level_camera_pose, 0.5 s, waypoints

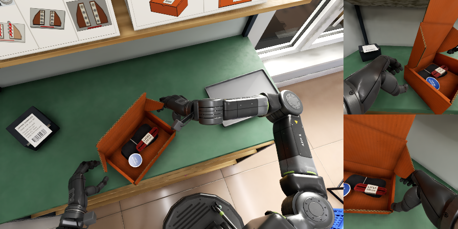R 2 710 288, -26 96 -13, -59 -5 81, 71, tips 16 4 125, 21 90 126, 4 91 125, -13 91 122, -27 92 108. L -224 735 96, 43 72 55, 57 25 -78, 44, tips 14 -17 124, 21 -76 125, 4 -76 125, -12 -77 122, -27 -79 109. Base. Camera 1652, 3 92 39, 100 -3 0
R500678322474596487441495581071t500500500i500500500m500500500r500500500l500500500 L444684274543572555557525422044t500500500i500500500m500500500r500500500l500500500 B500500500

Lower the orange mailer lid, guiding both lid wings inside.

R500681321474596489441493581078t493493499l500502500 L447688275544573553558522421044r500501500l500501500
